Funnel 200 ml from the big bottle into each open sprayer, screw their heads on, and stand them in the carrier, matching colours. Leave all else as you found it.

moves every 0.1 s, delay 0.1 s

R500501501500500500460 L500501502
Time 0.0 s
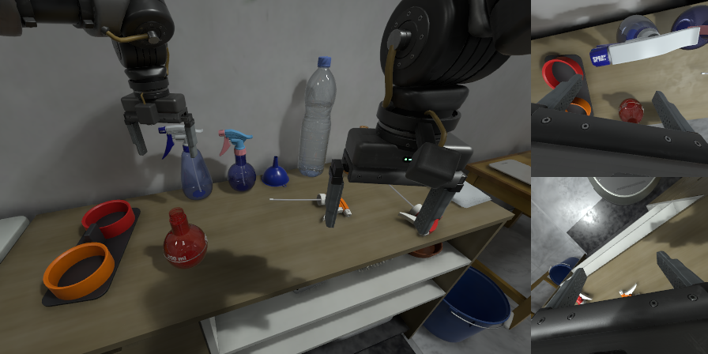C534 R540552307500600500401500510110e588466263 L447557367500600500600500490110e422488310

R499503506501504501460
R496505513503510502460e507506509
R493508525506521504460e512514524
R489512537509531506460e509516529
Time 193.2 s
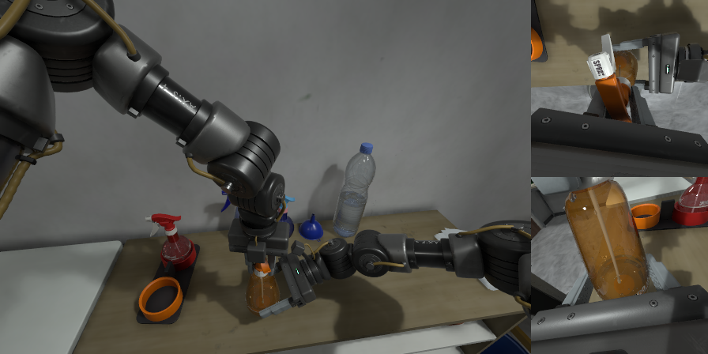C534 R497633325410537477474499597076e608576312 L500606325502600500599498486032e453495316

hold
hold
hold
hold
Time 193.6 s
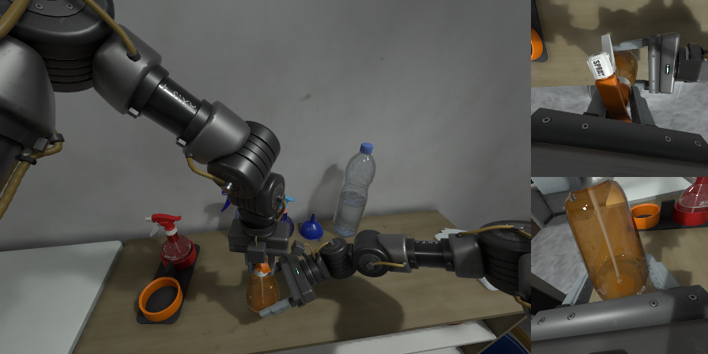C534 R497633325410537477474499597076e608576312 L500606325502600500599498486032e453495316

hold
hold
hold
hold
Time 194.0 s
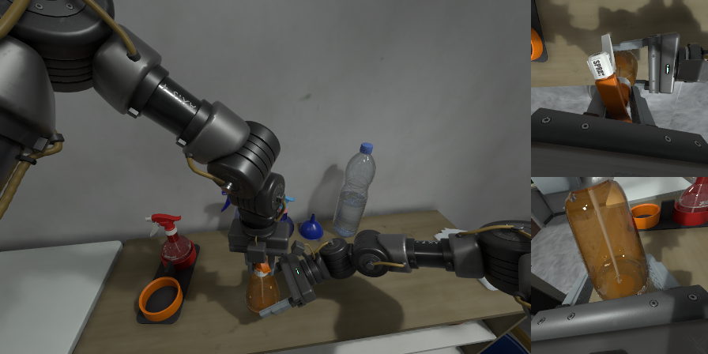C534 R497633325410537477474499597076e608576312 L500606325502600500599498486032e453495316

hold
hold
hold
hold
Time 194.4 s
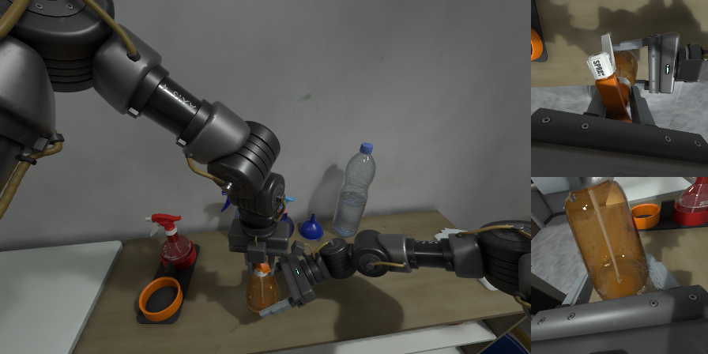C534 R497633325410537477474499597076e608576312 L500606325502600500599498486032e453495316

hold
hold
hold
hold
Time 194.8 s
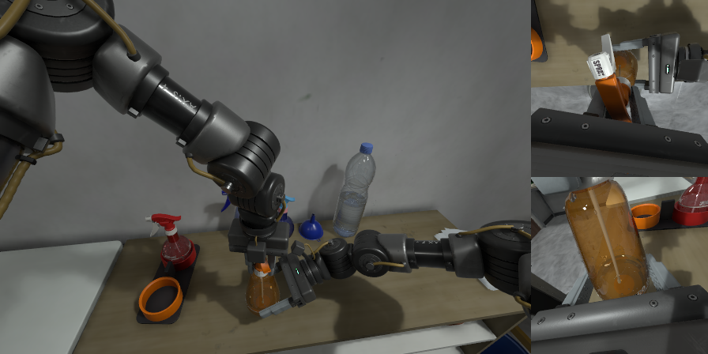C534 R497633325410537477474499597076e608576312 L500606325502600500599498486032e453495316

hold
hold
hold
L500501501
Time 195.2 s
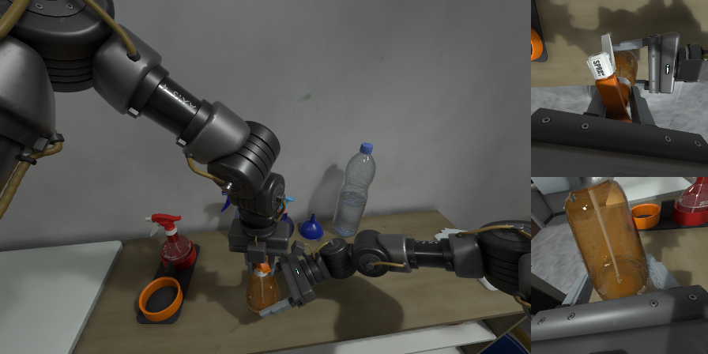C534 R497633325410537477474499597076e608576312 L500606325502600500599498486032e453495316

hold
L500502501
R500503500500499500531 L500503501
hold
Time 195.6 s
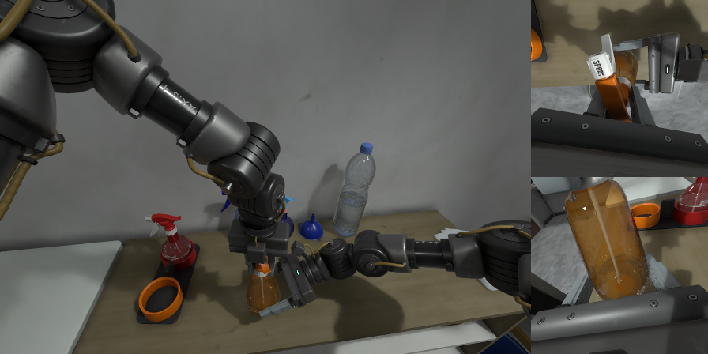C534 R497633325410537477475499597076e608576312 L500607325502600500599498486032e453495317

R500502500500498500500
hold
hold
hold
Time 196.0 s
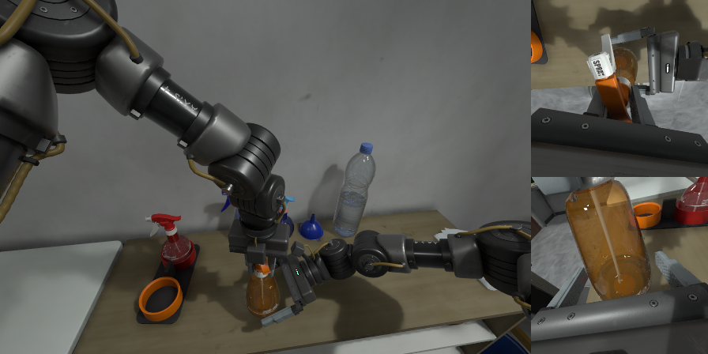C534 R497634325410537476473499596107e608576312 L500607325502600500599498484032e453495317

R501501501
R504499502e504493500
R510497504
R518494507
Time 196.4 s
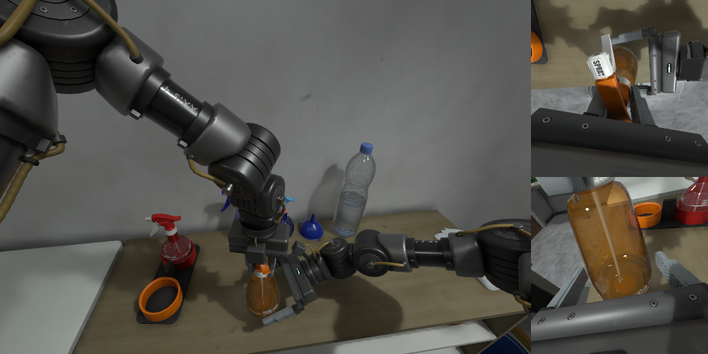C534 R500632326410537476473499596107e609574312 L500607325502600500599498484032e453495316

R526492508
R530489509
R530489509 L499499501
R523492507 L493494502500497500500e493490492
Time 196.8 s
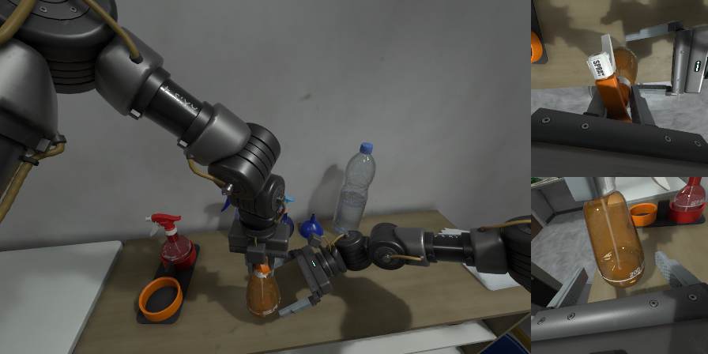C534 R511628329410537476473499596107e616569309 L500607325502600500599498484032e453495316

R515495505 L484487503500492500500e484485490
R506499502 L470478504500485500500e467480488
R502500502 L457471506500479500500e447483490
L446470507500473500500e433489490
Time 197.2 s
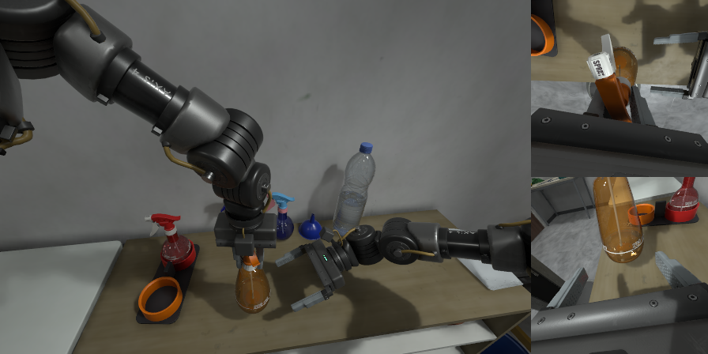C534 R514626330410537476473499596107e619568308 L487597327502600501600498507032e441490314

L439474508499470500500e426496489
L435483509499468500500e425505489
L434490509499468500500e424516490
L433500509500472501500e428523490
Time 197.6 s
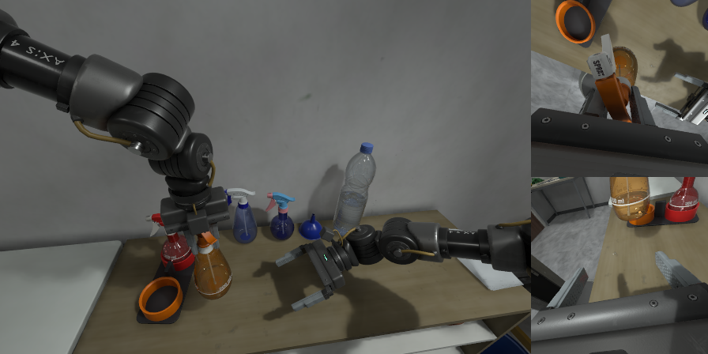C534 R514626330410537476473499596107e619568308 L462590330502600500588498548032e411492311

L434509508500479501500e432530489
L437518508500487501500
L444523508500494500500
L459522506e463525490
